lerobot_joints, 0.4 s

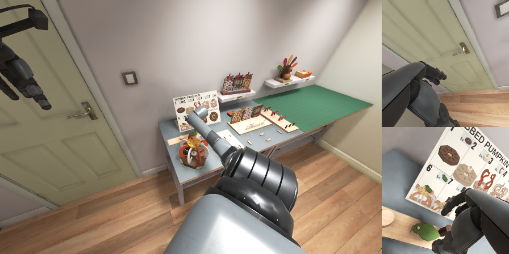R joints 7 40 16 71 19 -58 27, 504 -678 102, -1 0 -100, 70 -71 0, 32, tips 16 13 124, 27 79 125, 6 44 75, -13 41 67. L joints 114 35 -68 66 -100 90 -125, 588 -79 572, 0 0 -100, -100 0 0, 96, tips 17 13 122, 29 -106 123, 6 -107 125, -18 -107 121. Torso joints 742. Camera 100 -69 726, 44 -62 -65, -81 -59 0
{"right_j1.pos": 7.2, "right_j2.pos": 40.2, "right_j3.pos": 16.1, "right_j4.pos": 70.6, "right_j5.pos": 19.5, "right_j6.pos": -58.1, "right_j7.pos": 27.2, "right_grip.pos": 34, "right_thumb_x.pos": 16.5, "right_thumb_y.pos": 12.7, "right_thumb_z.pos": 124.0, "right_index_x.pos": 26.5, "right_index_y.pos": 79.4, "right_index_z.pos": 125.0, "right_middle_x.pos": 5.6, "right_middle_y.pos": 43.8, "right_middle_z.pos": 75.1, "right_ring_x.pos": -13.1, "right_ring_y.pos": 40.5, "right_ring_z.pos": 66.7, "left_j1.pos": 113.5, "left_j2.pos": 34.6, "left_j3.pos": -68.0, "left_j4.pos": 65.5, "left_j5.pos": -100.5, "left_j6.pos": 90.0, "left_j7.pos": -125.0, "left_grip.pos": 100, "left_thumb_x.pos": 16.9, "left_thumb_y.pos": 12.6, "left_thumb_z.pos": 122.0, "left_index_x.pos": 29.1, "left_index_y.pos": -106.0, "left_index_z.pos": 123.5, "left_middle_x.pos": 5.6, "left_middle_y.pos": -106.9, "left_middle_z.pos": 124.6, "left_ring_x.pos": -18.0, "left_ring_y.pos": -107.0, "left_ring_z.pos": 121.0, "t1.pos": 741.8}

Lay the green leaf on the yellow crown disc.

{"right_j1.pos": 9.4, "right_j2.pos": 39.2, "right_j3.pos": 14.2, "right_j4.pos": 62.9, "right_j5.pos": 18.7, "right_j6.pos": -51.4, "right_j7.pos": 26.3, "right_grip.pos": 34, "right_thumb_x.pos": 16.3, "right_thumb_y.pos": 12.7, "right_thumb_z.pos": 124.0, "right_index_x.pos": 26.2, "right_index_y.pos": 79.6, "right_index_z.pos": 125.0, "right_middle_x.pos": 5.6, "right_middle_y.pos": 44.1, "right_middle_z.pos": 74.5, "right_ring_x.pos": -13.2, "right_ring_y.pos": 40.5, "right_ring_z.pos": 66.8, "left_j1.pos": 113.5, "left_j2.pos": 34.6, "left_j3.pos": -68.0, "left_j4.pos": 65.5, "left_j5.pos": -100.5, "left_j6.pos": 90.0, "left_j7.pos": -125.0, "left_grip.pos": 100, "left_thumb_x.pos": 16.8, "left_thumb_y.pos": 12.6, "left_thumb_z.pos": 122.0, "left_index_x.pos": 29.1, "left_index_y.pos": -106.0, "left_index_z.pos": 123.5, "left_middle_x.pos": 5.6, "left_middle_y.pos": -106.9, "left_middle_z.pos": 124.6, "left_ring_x.pos": -18.0, "left_ring_y.pos": -107.0, "left_ring_z.pos": 121.0, "t1.pos": 741.9}
